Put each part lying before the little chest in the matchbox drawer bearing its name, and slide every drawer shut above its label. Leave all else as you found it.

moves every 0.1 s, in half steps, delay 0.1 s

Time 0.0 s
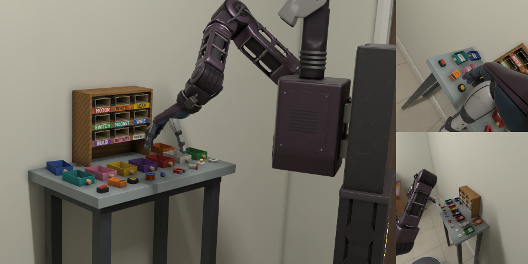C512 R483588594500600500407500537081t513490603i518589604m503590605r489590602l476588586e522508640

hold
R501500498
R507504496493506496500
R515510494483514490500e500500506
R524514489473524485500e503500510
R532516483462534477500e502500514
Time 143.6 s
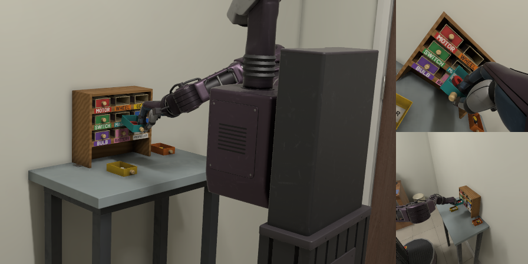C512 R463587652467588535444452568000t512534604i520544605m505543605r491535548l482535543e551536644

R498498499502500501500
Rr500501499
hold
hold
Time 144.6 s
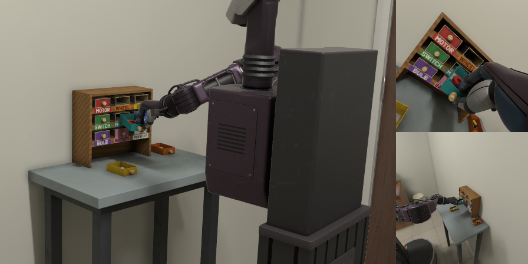C512 R462587653462584537446447565000t512534604i520544605m505543605r492536547l482535543e551538645

R493500503502498501500e502514504
R494500501499496497500e502508501
R496500500499490494500e515506502
R497500501497484493500e522514502
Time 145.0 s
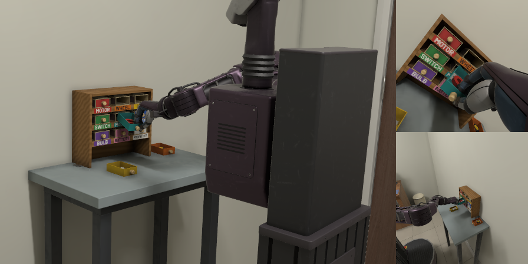C512 R461587654461585537444447564000t512534604i520544605m505543605r492536547l482535543e552540645

R498498503496484491500
R498496503495488490500
R498494503493490489500
R498490503490492489500
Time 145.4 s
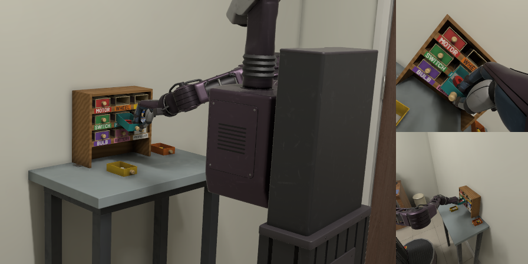C512 R461587655464589530434454560000t512534604i520544605m505542604r492536547l482535543e555540645

R498486506490492489500e513494499
R498486506492492490500e510498499
R498490506492492490500e506500499
R496488507494494491500e501494498
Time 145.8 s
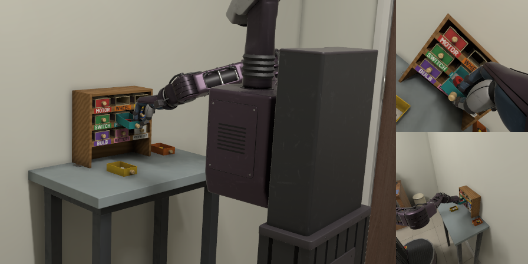C512 R461585656469592523429461559000t512534604i520544605m505542604r492536547l482535543e556539645

R496490507494494491500
R495490508495494492500
R495492508496496495500
R495492508497496498500
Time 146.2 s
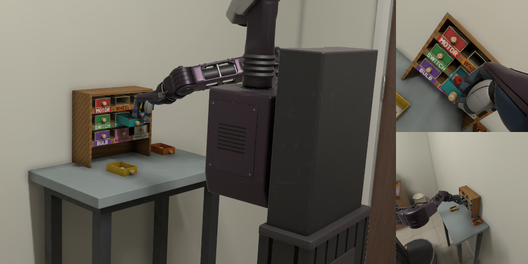C512 R460584658474595517424468557000t512534604i520544605m505542604r492536547l482535543e556537644

R497494508498498499500
R496494510t500512495i498491496
R495496508500502500500
R491498506
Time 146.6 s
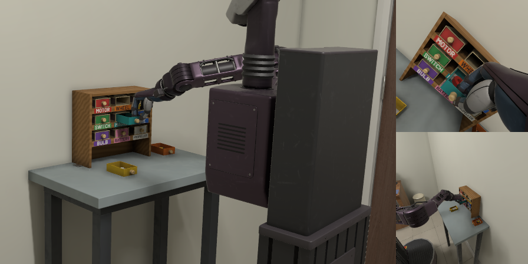C512 R459583660474595516424469557000t512533604i520544605m505542604r492536547l482535543e555537644

R491498506
R491498506
R492498505
R494498501
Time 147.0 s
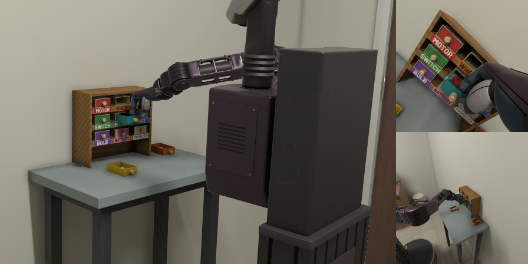C512 R458583662474595516424470558000t511533604i520543605m505542604r492536547l482535543e554537644

hold
hold
hold
Rt501507498i499496499m500497499
R502498497t500499500i500499500m500499500
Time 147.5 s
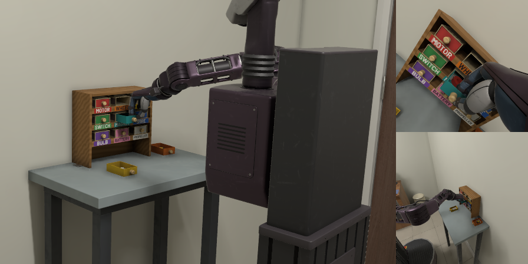C512 R457583662474595516424469558000t512533604i520544605m505543605r492536547l482535543e553537644

R504492498501492498500t500498500i500502500m500502500
R504484498503488499500t500496500i500505500m500504500
R503474495507492504500t500495500i501508500m500508500r500500501l500500501
R505472489511504509500t501495500i500506500m500507500r500499504l501498502
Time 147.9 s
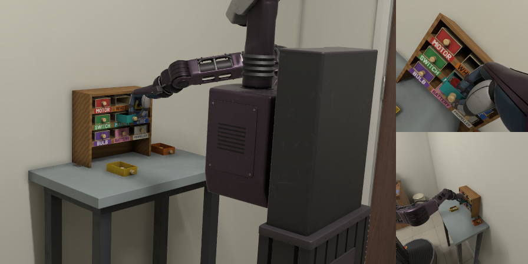C512 R458579662472594518422467553009t512528604i520550605m505549605r492536548l482535543e555536644

R512480474511514512500t501498500i500503500r500499503l500499504
R518490464511518512500t501500500r500499505l500499503
R524508458512520515500r500499504e506510502
R524520458512518515500r500499504l500500501e502516504
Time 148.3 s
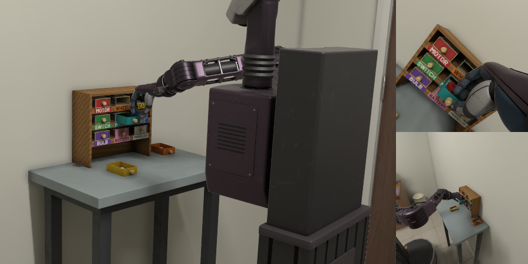C512 R461579656466590529432455559012t513527604i520552605m505551605r492534554l482533547e557538644

R517532470512512515500r500500502l500500501
R505536489513504513500l500500501
R486528510511502509500l500500501
R470514526506500506500l500500501
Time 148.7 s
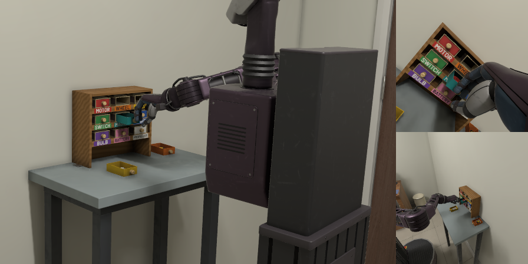C512 R461584655461584537439446558012t513527604i520552605m505551605r492534555l482533548e556543646

R455502538l501500501
R450500542l501500502e465494499
R461498532
R477498518
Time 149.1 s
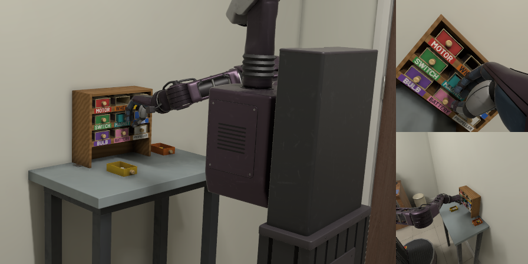C512 R453585662460584537439446557012t513527604i520552605m505551605r492534555l482533550e550543646

R491498506
hold
Rm501502501
hold
Ri500502500
R509502486
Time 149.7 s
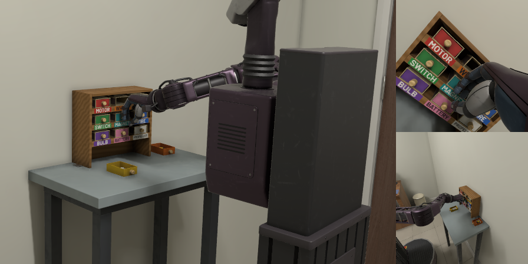C512 R452584663460584537439445557011t513527604i520550605m505550604r492534555l482533550e549543646

R528504468499500497500i500502501m500503502
R536516447492496490500m500501501
R528534437484492480500
R514552433479490473500i500499499m500499499e488484497
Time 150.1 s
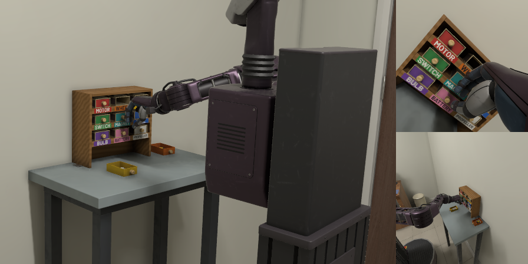C512 R457587656463586534436450558013t513527604i520553606m506553606r492534555l482533550e552543646

R504558434477488469500
R503558436477488469500
R505558437476488471500
R505552444478490472500
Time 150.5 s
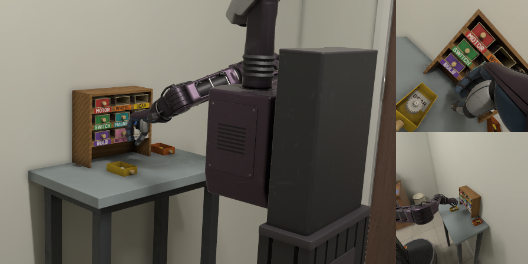C512 R459600642481597515422476558012t513527604i520552605m505552605r492534555l482533550e546541645

R502544452482492477500
R500528467486494484500
R500514481
hold
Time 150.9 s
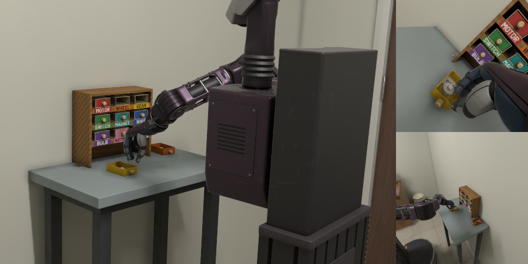C512 R460607635492600505418491556012t513527604i520552605m505552605r492534555l482533550e541541644

hold
hold
R500516500
R500534500e492514502
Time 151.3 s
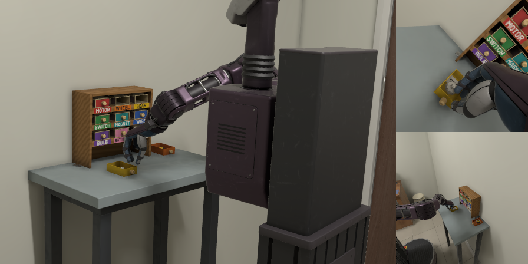C512 R460608634492600505418491556012t513527604i520552605m505552605r492534555l482533550e541541645

R501540498
R501534498
R501520498
hold
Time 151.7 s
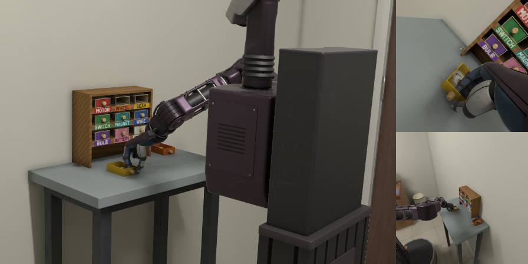C512 R460615635493600505418491556012t513527604i520552605m505552605r492534555l482533550e540545645

R499500497
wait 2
Rt500504500i500497500m500495500
R501500498
Rt500504500i500497500m500495500
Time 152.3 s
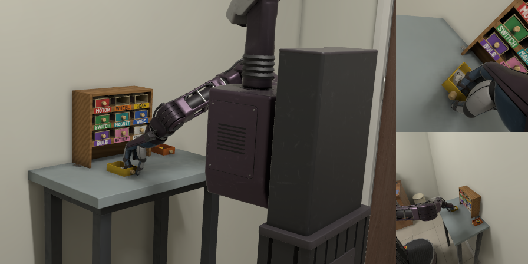C512 R460615635492600505418491556006t513530604i520549605m505548605r492534555l482533550e539545645

R499500497501502498500t500504500i500496500m500495500
Rt500504500m500495500
R498496499t500504500i500496500m500496500
R501478498t500501500i500496500
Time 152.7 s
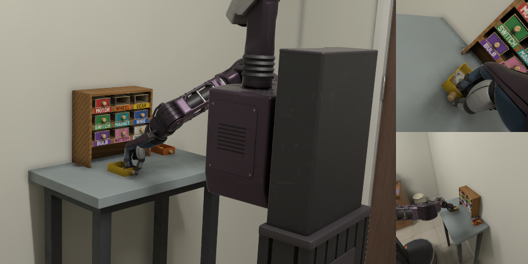C512 R460614635493600505418492557000t513532605i520546605m506543606r492534555l482533550e539545645

R503454499t500502499i499500500
R510428504502502504500t501508497i499498499m499496498l500500499
R522414514504504505500t502514495i498496498m499494497r500500497l500500498e548458495
R542414531508510510500t502515494i499493497m499493496e575464498
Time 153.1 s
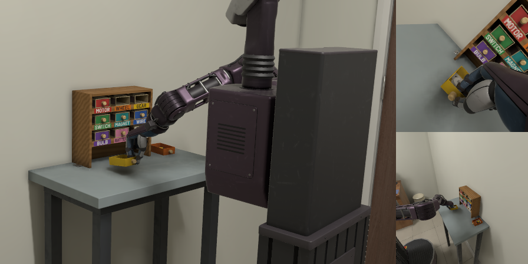C512 R463600637491599507420488558000t513534604i520546605m505543606r492534554l482533549e544539644

R558420544510514514500l501500498
R568428550512516515500m499492496r500500498l501500498
R570430554512516515500t501513495i498493497r500500498
R567430554514516516500r500500498l500500498
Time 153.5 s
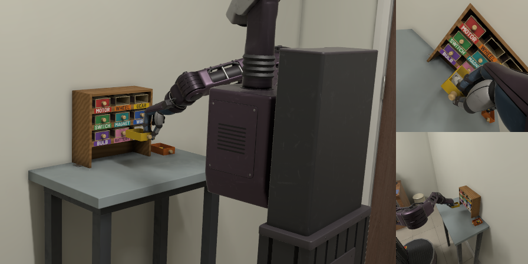C512 R474588646483597515427477564000t513534604i520545605m504542605r492534551l483533547e563538644

R559432556513516517500
R530442564514518519500t501514495r500500498l500500498e551512490
R501456569514518516500
R473476561510514511500
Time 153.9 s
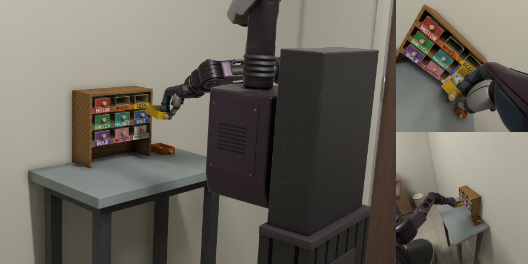C512 R481576659474593526438463570000t512534604i520545605m504542605r492534549l482533545e574540642

R464492546506508506500r500501498l500501499
R473500523
R489498507
R498498499502500501500
